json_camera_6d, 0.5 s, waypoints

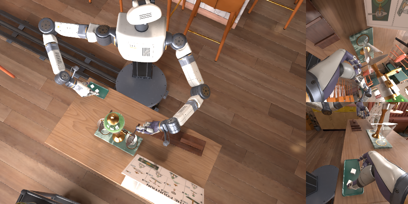R -393 -87 1748, 40 -4 92, 65 72 -25, 59, tips 15 -4 125, 15 96 126, 6 44 74, -10 40 65, -21 39 59. L -88 154 1564, -99 -15 1, 5 -37 -93, 0, tips 15 -39 124, 23 -52 125, 6 -51 125, -10 -43 56, -22 -41 51. Base. Camera 2407, 5 -36 -93
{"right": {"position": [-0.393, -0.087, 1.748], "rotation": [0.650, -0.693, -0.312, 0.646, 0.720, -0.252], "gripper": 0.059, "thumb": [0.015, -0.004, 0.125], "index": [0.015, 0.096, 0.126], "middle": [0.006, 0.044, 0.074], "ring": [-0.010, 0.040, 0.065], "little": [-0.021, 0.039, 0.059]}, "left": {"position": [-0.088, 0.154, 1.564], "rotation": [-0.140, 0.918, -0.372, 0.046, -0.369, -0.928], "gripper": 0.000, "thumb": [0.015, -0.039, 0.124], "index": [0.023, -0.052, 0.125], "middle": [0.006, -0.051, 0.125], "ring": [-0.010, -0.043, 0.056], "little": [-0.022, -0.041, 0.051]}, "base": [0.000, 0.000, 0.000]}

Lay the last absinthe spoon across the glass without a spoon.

{"right": {"position": [-0.393, -0.087, 1.748], "rotation": [0.650, -0.693, -0.312, 0.646, 0.720, -0.252], "gripper": 0.026, "thumb": [0.015, 0.020, 0.124], "index": [0.015, 0.074, 0.125], "middle": [0.006, 0.044, 0.074], "ring": [-0.010, 0.040, 0.065], "little": [-0.021, 0.039, 0.059]}, "left": {"position": [-0.088, 0.157, 1.570], "rotation": [-0.138, 0.894, -0.426, 0.004, -0.430, -0.903], "gripper": 0.000, "thumb": [0.015, -0.051, 0.120], "index": [0.022, -0.046, 0.123], "middle": [0.006, -0.045, 0.122], "ring": [-0.010, -0.043, 0.056], "little": [-0.022, -0.042, 0.051]}, "base": [0.000, 0.000, 0.000]}
